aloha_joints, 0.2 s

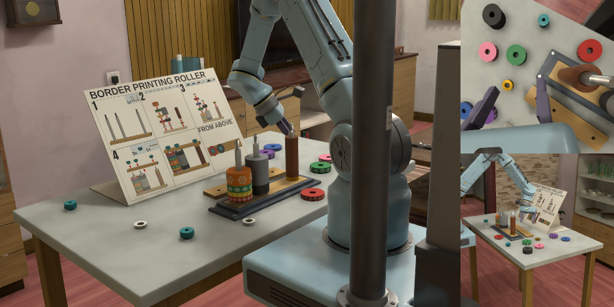R joints 18 36 0 108 -53 71 -56, 444 -225 118, -44 -36 -82, -65 76 1, 66. Torso joints 498. Base. Camera -436 779 489, 71 -64 -30, -68 -73 -5
[0.313, 0.630, -0.008, 1.880, -0.925, 1.246, -0.976, 0.92, 0.498, 0.000, 0.000, 0.000]

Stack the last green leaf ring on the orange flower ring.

[0.369, 0.669, -0.035, 1.927, -0.942, 1.116, -0.928, 0.93, 0.498, 0.000, 0.000, 0.000]
